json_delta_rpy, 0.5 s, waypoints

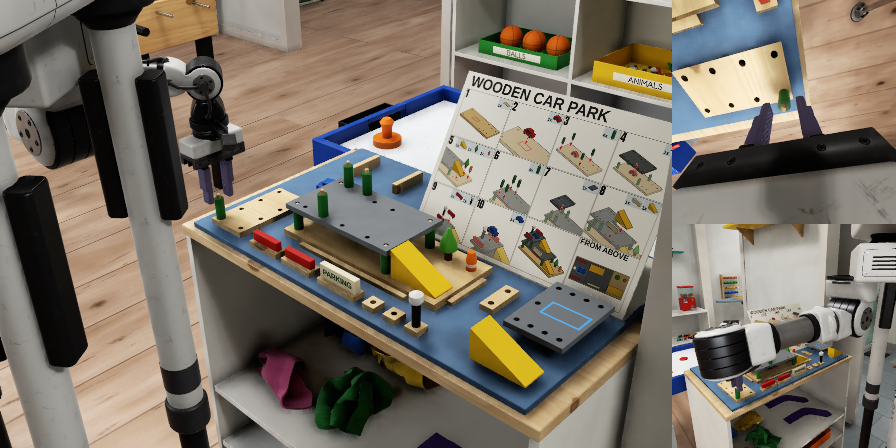R 620 -50 76, 0 0 -100, -81 59 0, 34. Base. Camera -668 -538 757, 85 18 -49, 18 -98 -4

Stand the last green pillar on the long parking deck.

{"arm": {"position": {"x": -0.7, "y": -0.5, "z": -26.8}, "rotation": {"roll": 0.0, "pitch": -0.1, "yaw": 0.0}}}
